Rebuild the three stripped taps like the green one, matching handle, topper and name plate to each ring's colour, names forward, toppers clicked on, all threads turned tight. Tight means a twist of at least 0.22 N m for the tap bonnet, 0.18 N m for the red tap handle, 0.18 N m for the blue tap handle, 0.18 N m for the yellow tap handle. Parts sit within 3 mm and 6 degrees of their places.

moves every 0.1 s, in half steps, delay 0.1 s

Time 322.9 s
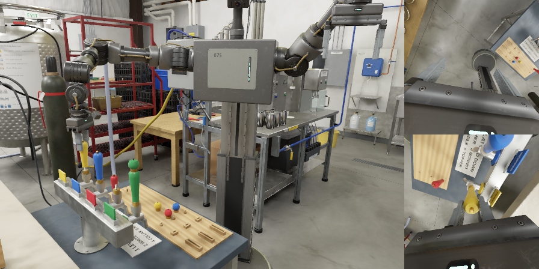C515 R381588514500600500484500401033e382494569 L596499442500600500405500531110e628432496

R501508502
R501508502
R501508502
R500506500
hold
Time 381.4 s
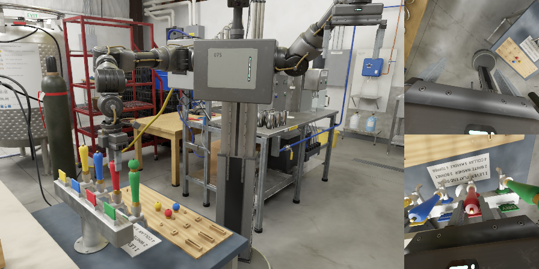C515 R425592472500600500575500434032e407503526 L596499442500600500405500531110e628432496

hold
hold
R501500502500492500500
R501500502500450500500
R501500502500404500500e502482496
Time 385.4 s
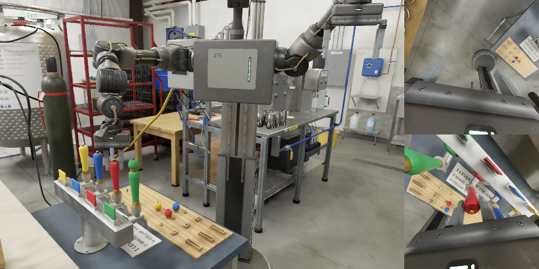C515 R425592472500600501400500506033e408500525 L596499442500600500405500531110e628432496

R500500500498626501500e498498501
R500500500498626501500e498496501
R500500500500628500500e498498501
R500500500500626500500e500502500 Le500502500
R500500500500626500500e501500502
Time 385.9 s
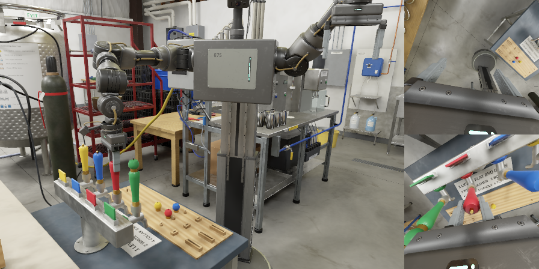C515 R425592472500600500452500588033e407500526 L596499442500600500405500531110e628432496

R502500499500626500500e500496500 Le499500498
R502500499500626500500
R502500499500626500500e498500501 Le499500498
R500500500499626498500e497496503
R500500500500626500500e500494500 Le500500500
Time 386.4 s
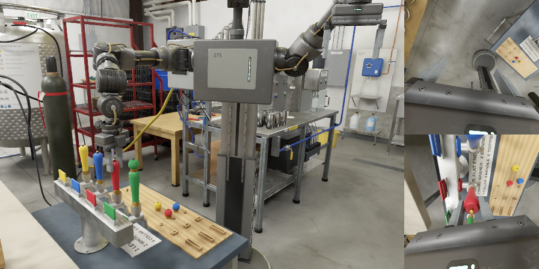C515 R425593472500600500566500575033e407500526 L596499442500600500405500531110e628432496

R500500500500618500500
R500500500500576500500
R500500500500532500500
hold
hold
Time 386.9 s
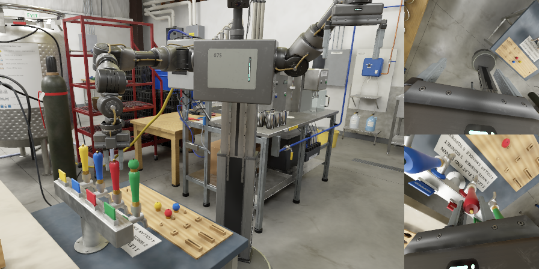C515 R425593472500600500599500516033e407501526 L596499442500600500405500531110e628432496

hold
R500500500500522500500e500492500
R500500500500544500500e500490497
R500500500500554500500
R500500500500556500500
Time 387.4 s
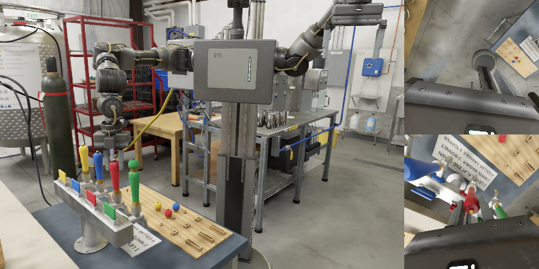C515 R425593472500600500600500497033e407500526 L596499442500600500405500531110e628432496

R500500500500556500500e497504500
R500500500500556500500
R500500500500556500500
R500500500500554500500
R500500500500536500500
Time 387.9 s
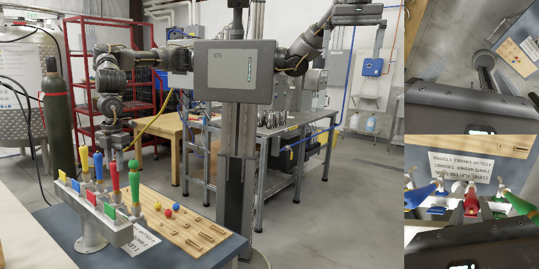C515 R425593472500600500589500454033e407502526 L596499442500600500405500531110e628433496

R500500500500516500500
hold
hold
R500500500500502500510
hold
hold
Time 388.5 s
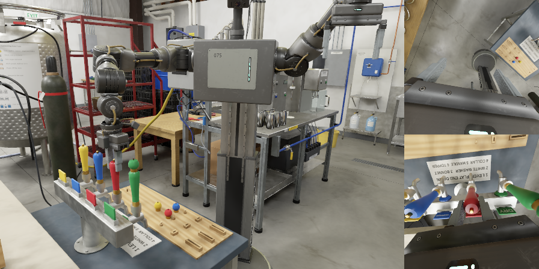C515 R425593472500600500581500441033e407503526 L596499442500600500405500531110e628433496

hold
hold
hold
R500486500e499484498
R501460502e498456501
R504438502500492500504e498438504
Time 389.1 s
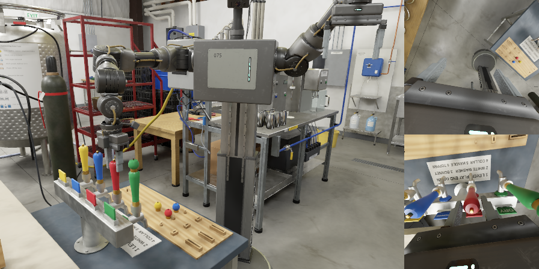C515 R425591472500600500581500441043e407499526 L596499442500600500405500531110e628432496

R508430509500478500500e498428510
R523450528500458500500
R543486553500436500500
R559526573500418500500
R571552581500404500500e489514509
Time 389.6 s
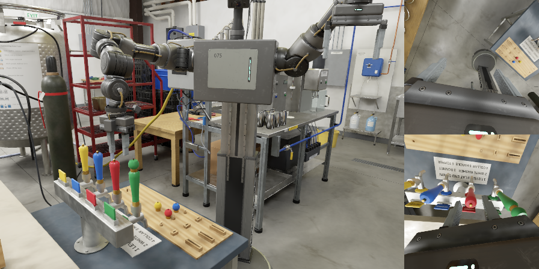C515 R430580478500600500594500466047e405489529 L596499442500600500405500531110e628433496

R576572583502396499500e496534498
R575586576502396499500e505552488
R569598565500400500500
R566606555500404500500
R558612546500408500500
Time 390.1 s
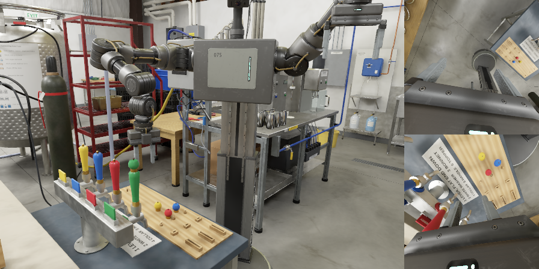C515 R448599497500600500586500551047e405499528 L596499442500600500405500531110e628432496

R551618541500414500500
R546620535500418500500e544584475
R544624529500420500500e547594482
R536618519500426500500e542594494
R527606514500436500500e530592509
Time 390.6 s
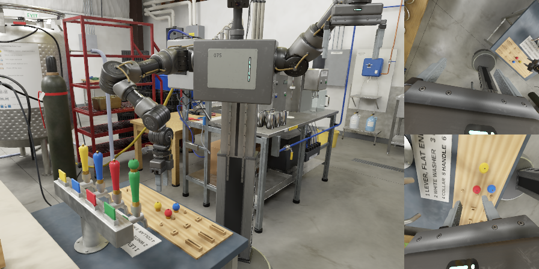C515 R462633508500600500519500598047e417527522 L596499442500600500405500531110e628432496

R516582507499452498500e523570512
R507554505499470498500
R501528502499486498500
hold
hold
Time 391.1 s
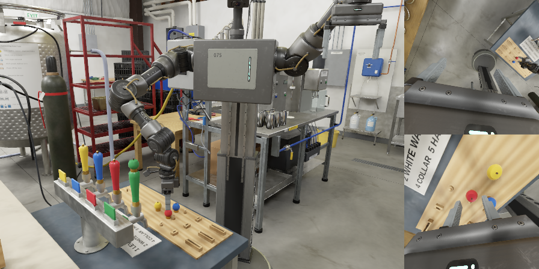C515 R465648510500600500488500599047e421537523 L596499442500600500405500531110e628432496

hold
hold
hold
R498516501
R498534501
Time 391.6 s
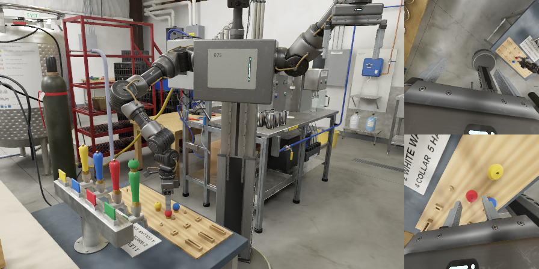C515 R465649509501600500488500599047e421537524 L596499442500600500405500531110e628432496

R500544500e512538511
R502542499e510544518
R500534500e507534515
R498524501e506518508
R500512500498500501500e505510503
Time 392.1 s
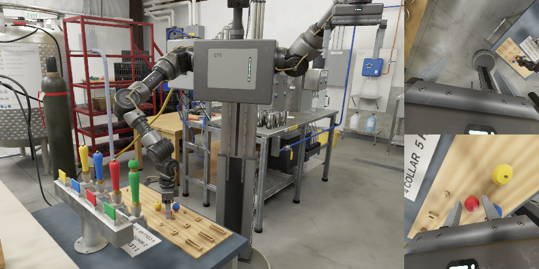C515 R465659509501600500489500599047e423546527 L596499442500600500405500531110e628432496

hold
hold
R500500500500500500460
R498500501500500500460
R498500501500500500460
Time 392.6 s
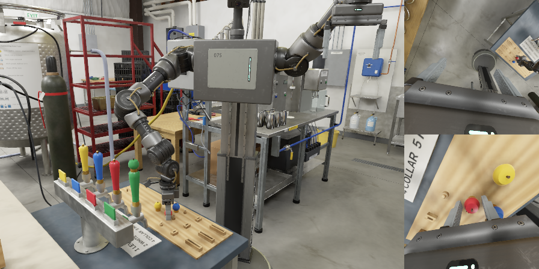C515 R465660509500600500488500599037e424547527 L596499442500600500405500531110e628432496

R500498500500500500468
hold
R500500500
hold
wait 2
R499476498500496500500
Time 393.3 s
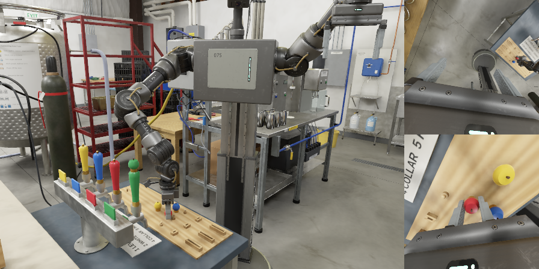C515 R465660509500600500488500599031e424547527 L596499442500600500405500531110e628432496

R496448495500492500500
R487416487500488500500
R476398483500484500500e465420485
R470384476500482500500
R464380472503482500500
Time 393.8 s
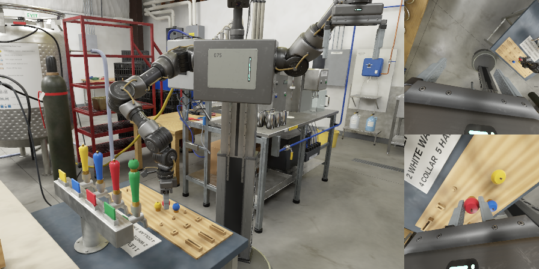C515 R462645507500600499480501598031e418535525 L596499442500600500405500531110e628432496

R461380468503482500500
R459382466500480500500
R457384463500478500500e472404507
R454388460502478499500e479402506
R449388454501476502500e479408512
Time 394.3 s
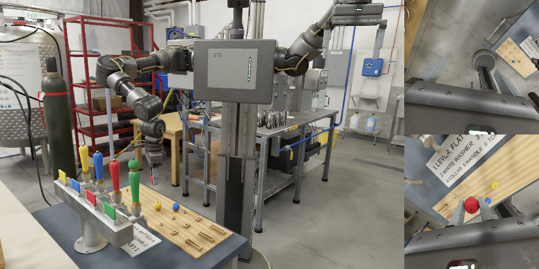C515 R452614499500600499464501593031e408511525 L596499442500600500405500531110e628432496

R447394451501476502500e484418515
R443398446500474500500e491424515
R436404441500472500500
R431416435500470500500
R430432433500470500500
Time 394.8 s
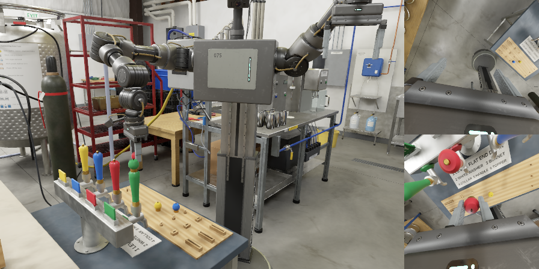C515 R438587486500600500443500582031e405490529 L596499442500600500405500531110e628433496

R441458440500474500500
R455484454498480501500
R474508475498488501500
R490520490501494502500
R497516500
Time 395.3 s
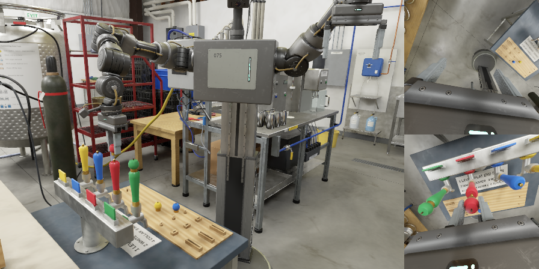C515 R425578473501600500428500570031e408484527 L596499442500600500405500531110e628433496

R500506500498498501500
hold
hold
hold
hold
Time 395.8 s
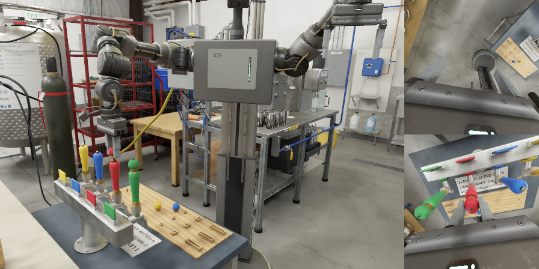C515 R425580472500600500427500568031e409486526 L596499442500600500405500531110e628433496

R500504500
R501506502
R501508502
R500508500
R500510500
R500510500
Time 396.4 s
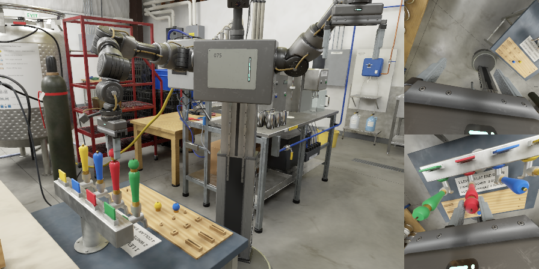C515 R425582472500600500427500568031e409487526 L596499442500600500405500531110e628433496

R500510500
R500508500
R500508500
R500512500
R500514500
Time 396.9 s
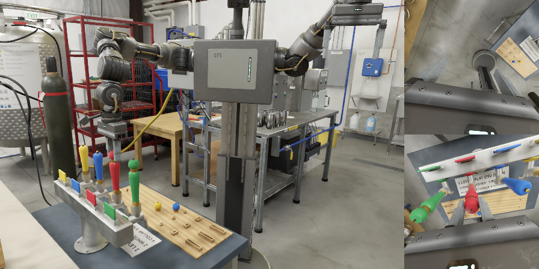C515 R425583472500600500427500568031e409488526 L596499443500600500405500531110e628433496

R500516500
R498518501
R498520501502500499500
R500520500
hold
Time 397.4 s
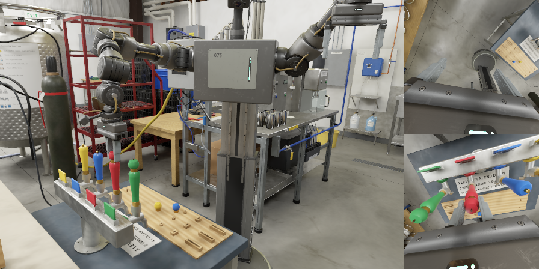C515 R425584472500600499427500569031e409488526 L596499443500600500405500531110e628433496

hold
hold
hold
R500506500
R500498500502500499511
R500496500
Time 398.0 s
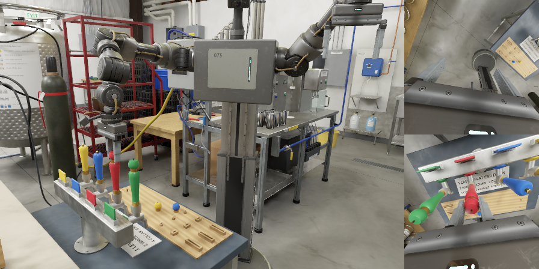C515 R425584472500600500427500569031e409489526 L596499443500600500405500531110e628433496

hold
hold
R501494502
R501476502e501476504
R501456502500500500505
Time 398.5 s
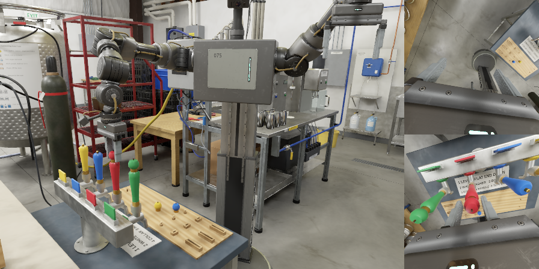C515 R425583472500600500427500569042e409488526 L596499442500600500405500531110e628433496

R506444508
R515452519
R536482538500502500500
R554520557
R564556569500502500500
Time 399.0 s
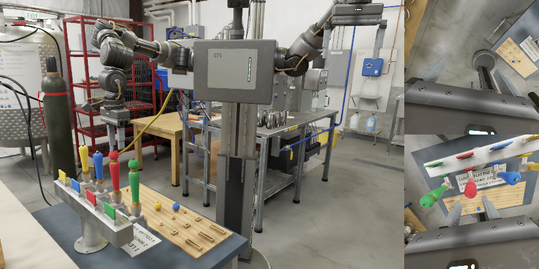C515 R428573476500600500428500569047e407481529 L596499442500600500405500531110e628433496

R565576571500502500500
R564590569
R564596566502502499500e503560485
R562598560
R558600558500502500500
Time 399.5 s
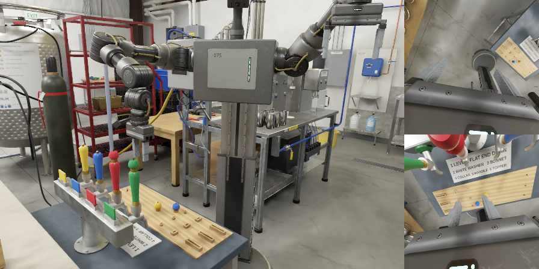C515 R445593494500600500429500570047e405493528 L596499442500600500405500531110e628432496

R557602557500504500500
R555604558
R555604558499502498500e531590485
R555602558499502498500e534588488
R555602558
